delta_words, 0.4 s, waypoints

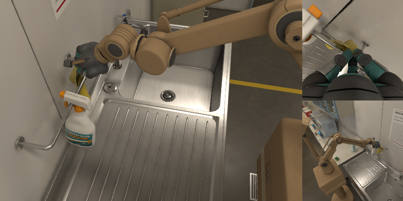R -218 650 660, -65 70 29, 3 -36 93, 1, tips 0 -10 119, 10 6 120, -9 5 120. Camera 1959, 0 78 63, 100 0 0

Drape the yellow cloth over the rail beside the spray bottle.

R right 40 down 20 near 10 cw 1 open 7t500522482i476486475m523486476
